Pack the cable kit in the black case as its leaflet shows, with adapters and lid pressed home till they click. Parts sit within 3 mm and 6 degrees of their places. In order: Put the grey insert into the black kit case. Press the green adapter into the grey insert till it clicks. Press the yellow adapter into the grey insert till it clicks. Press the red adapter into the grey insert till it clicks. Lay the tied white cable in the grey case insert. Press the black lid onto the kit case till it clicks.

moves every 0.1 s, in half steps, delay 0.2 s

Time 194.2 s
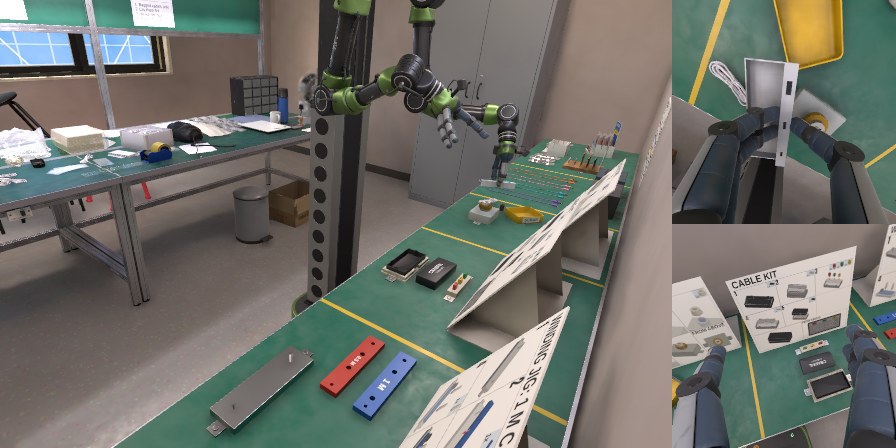C525 R589556512548565441422500437126t500425646i512574647m488574647e498548599 L659615606500600504492504400008t500514645i512489646m488489646e585553663

L543490542501450499500
L541490544501450499500
L541490544501450499500
L541490544501450499500
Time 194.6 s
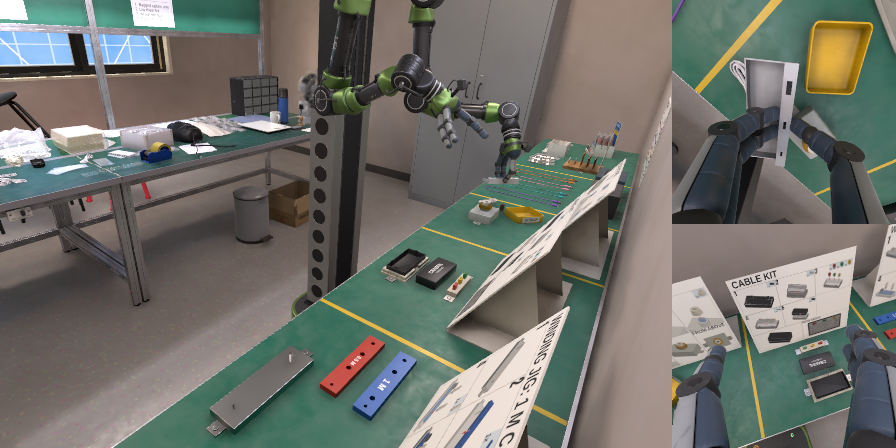C525 R589556512548565441422500437126t500425646i512574647m488574647e498548599 L666614613499600503520504402008t500514645i512489646m488489646e585553664

L543490542499450499500
L543490542500450500500
L544490543501450499500
L543490542501450499500
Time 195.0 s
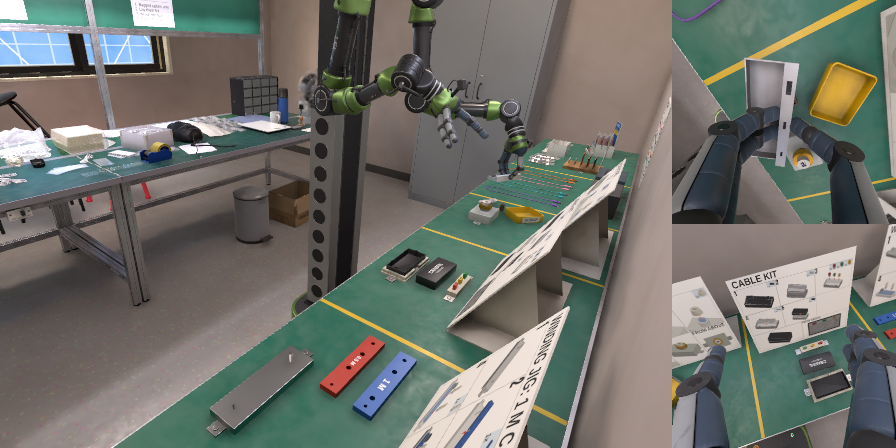C525 R589556512548565441422500437126t500425646i512574647m488574647e498548599 L673612620498600503547503412008t500514645i512489646m488489646e585553664

L543490542501450499500
L541490541499450499500
L536490538500456500500
L529492531500464500500
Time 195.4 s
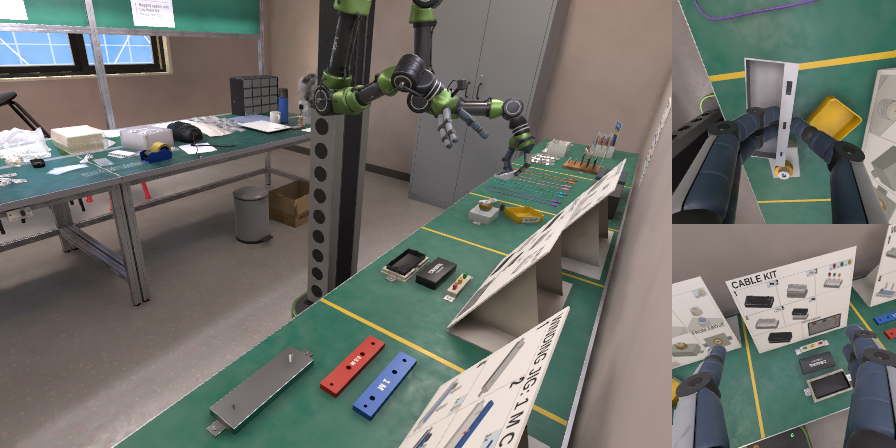C525 R589556512548565441422500437126t500425646i512574647m488574647e498548599 L680611626497600502570504428008t500514645i512489646m488489646e587552664

L519494521501476499500
hold
hold
hold
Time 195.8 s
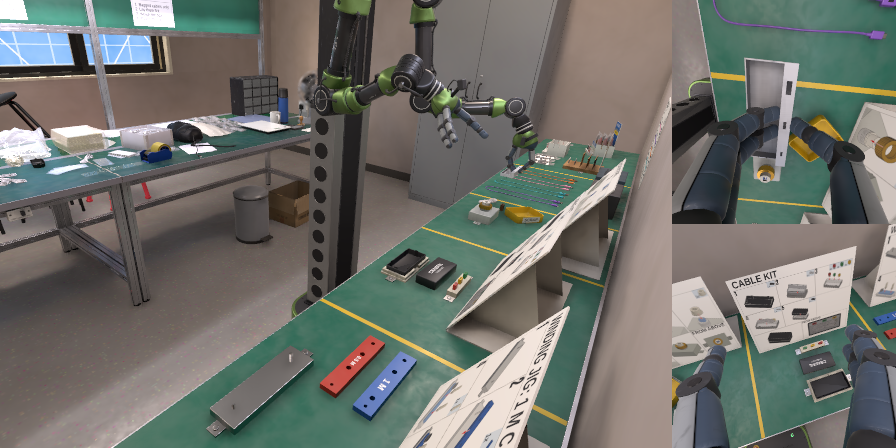C525 R589556513548565441422500437126t500425646i512574647m488574647e498548599 L684610630497600502580504441008t500514645i512489646m488489646e589552663

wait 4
L497498500
hold
hold
B500499500
B499495500
